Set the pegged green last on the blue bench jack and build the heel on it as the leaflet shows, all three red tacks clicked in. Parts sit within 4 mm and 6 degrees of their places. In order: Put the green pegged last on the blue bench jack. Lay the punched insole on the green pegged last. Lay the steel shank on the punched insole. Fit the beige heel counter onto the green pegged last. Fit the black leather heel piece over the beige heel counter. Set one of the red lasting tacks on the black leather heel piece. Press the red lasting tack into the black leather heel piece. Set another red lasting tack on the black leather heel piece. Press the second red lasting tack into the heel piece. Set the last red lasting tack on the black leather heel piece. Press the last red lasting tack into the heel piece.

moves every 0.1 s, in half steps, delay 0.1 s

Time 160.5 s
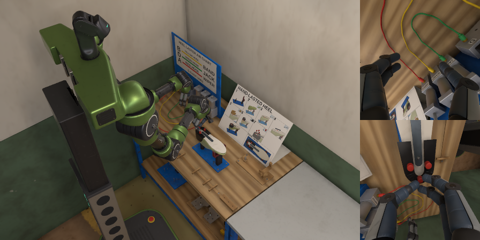C546 R505882608478598503424485437000t500490644i512513647m488502644e466819517 L487886667492600503536500593080t500549646i512452647m488452647e418822595

R497424480t500492501i500508500m500512501
R498408450t500483501i500515500m500521502
R497404419t500479501i500518500m500526503
R496408395m500521502
R497418387m500513501
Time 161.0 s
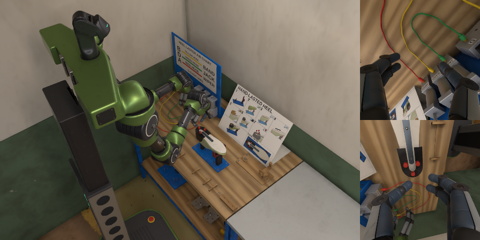C546 R504866600479598504424485437036t500472645i512528647m488523646e465821512 L487886667492600503536500593080t500549646i512452647m488452647e418822595

R497434400t500496500
R497450419m500503500
R496470449
R498484473
R498494488
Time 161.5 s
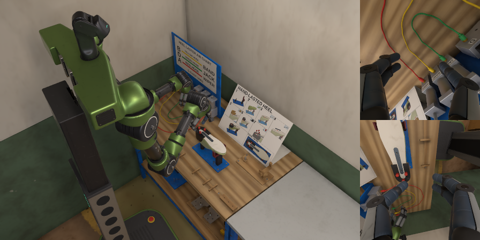C546 R504855584478598504424485437049t500466645i512533647m488532646e461825501 L487886667492600503536500593080t500549646i512452647m488452647e418822595

R500498496498500499500
hold
R499498497
hold
hold
